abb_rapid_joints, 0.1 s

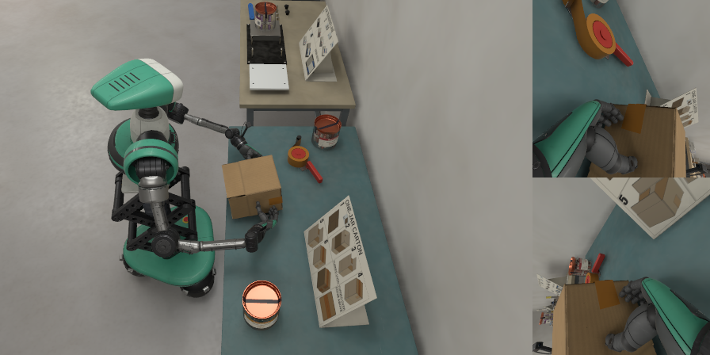R joints 3 37 8 93 103 -67 43, 480 -253 865, 0 100 0, 81 0 -59, 68, tips 14 5 124, 21 90 126, 4 88 125, -12 92 122, -28 91 108. L joints 19 33 -36 108 67 -32 84, 480 -27 869, 1 -100 1, -80 0 59, 69, tips 15 -5 125, 21 -88 125, 5 -90 125, -12 -92 122, -28 -93 108. Torso joints 237. Base. Camera 265 -1183 2209, 14 62 -77, 98 -17 4
T_ROB_R: MoveAbsJ [3.5,36.9,8.4,92.7,102.6,-66.8,43.4], vmax, fine, tool0;
T_ROB_R: g_MoveTo 68.3;
T_ROB_R: Set_thumb [14.3,5.2,124.4];
T_ROB_R: Set_index [21.0,89.6,125.8];
T_ROB_R: Set_middle [3.7,87.6,124.5];
T_ROB_R: Set_ring [-12.1,91.8,121.6];
T_ROB_R: Set_little [-27.5,91.3,108.5];
T_ROB_L: MoveAbsJ [18.9,32.8,-36.0,107.7,67.2,-32.4,84.3], vmax, fine, tool0;
T_ROB_L: g_MoveTo 69.0;
T_ROB_L: Set_thumb [14.7,-5.1,124.6];
T_ROB_L: Set_index [20.9,-87.7,125.3];
T_ROB_L: Set_middle [4.7,-90.4,125.1];
T_ROB_L: Set_ring [-12.4,-91.6,121.7];
T_ROB_L: Set_little [-27.7,-92.9,107.9];
Set_torso [236.8];
Set_base [0.0,0.0,0.0];

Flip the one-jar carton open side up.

T_ROB_R: MoveAbsJ [5.5,41.1,4.2,93.0,101.7,-68.2,54.3], vmax, fine, tool0;
T_ROB_R: g_MoveTo 71.3;
T_ROB_R: Set_thumb [14.7,4.0,124.5];
T_ROB_R: Set_index [21.0,89.0,125.7];
T_ROB_R: Set_middle [3.9,89.7,125.5];
T_ROB_R: Set_ring [-12.1,91.1,121.6];
T_ROB_R: Set_little [-27.5,92.3,108.3];
T_ROB_L: MoveAbsJ [21.1,31.6,-35.9,107.1,67.1,-40.2,93.6], vmax, fine, tool0;
T_ROB_L: g_MoveTo 51.3;
T_ROB_L: Set_thumb [15.3,-10.7,124.6];
T_ROB_L: Set_index [20.9,-86.9,125.8];
T_ROB_L: Set_middle [3.7,-88.8,125.1];
T_ROB_L: Set_ring [-12.4,-91.4,121.7];
T_ROB_L: Set_little [-27.8,-93.2,107.8];
